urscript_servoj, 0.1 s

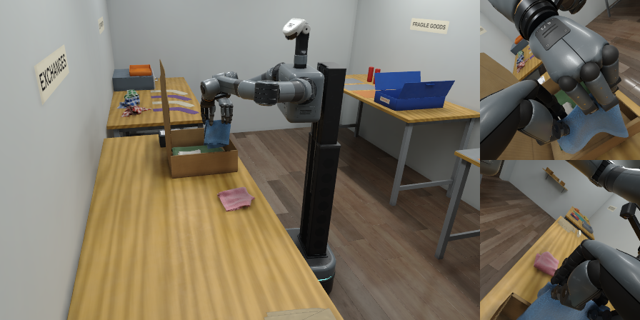R joints 45 47 -39 129 92 -70 -21, 407 31 282, -2 17 -99, -15 97 17, 3, tips 14 31 123, 24 48 124, 6 52 125, -13 49 121. L joints 82 69 -74 120 107 -51 -17, 497 43 282, -2 3 -100, -16 99 3, 4, tips 17 -36 124, 24 -56 125, 6 -56 125, -13 -49 121. Torso joints 717. Base. Camera 544 1791 860, -10 -91 -41, -99 11 1
servoj([0.7853, 0.8254, -0.6766, 2.2596, 1.5976, -1.2152, -0.3711]) # right
rq_move(248) # right
set_thumb([0.014, 0.031, 0.123]) # right
set_index([0.024, 0.048, 0.124]) # right
set_middle([0.006, 0.052, 0.125]) # right
set_ring([-0.013, 0.049, 0.121]) # right
servoj([1.4306, 1.2069, -1.2995, 2.1001, 1.8727, -0.8828, -0.2932]) # left
rq_move(244) # left
set_thumb([0.017, -0.036, 0.124]) # left
set_index([0.024, -0.056, 0.125]) # left
set_middle([0.006, -0.056, 0.125]) # left
set_ring([-0.013, -0.049, 0.121]) # left
set_torso([0.717])
set_base([0.000, 0.000, 0.0000])

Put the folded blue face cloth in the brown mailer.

servoj([0.7113, 0.8978, -0.6031, 2.2771, 1.6721, -1.2225, -0.4501]) # right
rq_move(255) # right
set_thumb([0.021, 0.067, 0.107]) # right
set_index([0.022, 0.028, 0.113]) # right
set_middle([0.006, 0.039, 0.118]) # right
set_ring([-0.013, 0.044, 0.119]) # right
servoj([1.4807, 1.1144, -1.3467, 2.0668, 1.8091, -0.8688, -0.2013]) # left
rq_move(255) # left
set_thumb([0.021, -0.072, 0.106]) # left
set_index([0.022, -0.033, 0.114]) # left
set_middle([0.006, -0.044, 0.119]) # left
set_ring([-0.013, -0.048, 0.121]) # left
set_torso([0.718])
